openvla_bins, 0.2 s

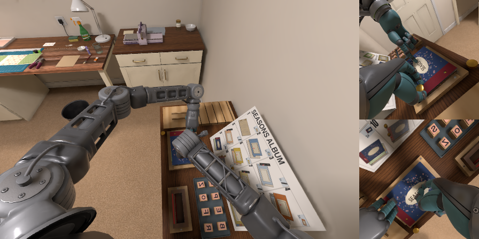R 8 107 679, -23 -33 91, 15 92 37, 0, tips 33 78 94, 29 110 121, 5 40 64, -10 37 58. L 52 59 765, 0 58 82, 4 -82 58, 15, tips 19 -34 123, 24 -63 125, 6 -64 124, -10 -40 64. Base. Head 48 55. Camera 687, 0 -58 -82

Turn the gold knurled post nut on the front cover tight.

128 128 128 128 128 128 0 128 128 128 128 128 128 128 128 128 128 128 128 128 128 128 128 166 180 0 127 128 128 128 130 128 128 129 129 128 128 126 128 128 128 128 128
